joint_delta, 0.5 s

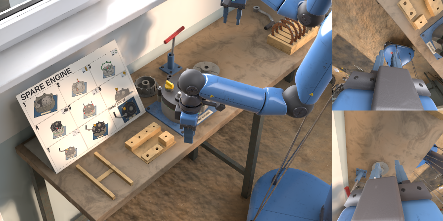R joints 21 6 104 0 -110 69, 439 -355 187, 0 0 -100, -100 0 0, 41. L joints 13 7 102 0 -109 -10, 464 307 186, 0 0 -100, 6 -100 0, 24. Torso joints 830. Base. Camera 245 1430 1402, 18 -70 -70, -97 -25 0

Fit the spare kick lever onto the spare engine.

R500501499500501500500 L575488518496494482500
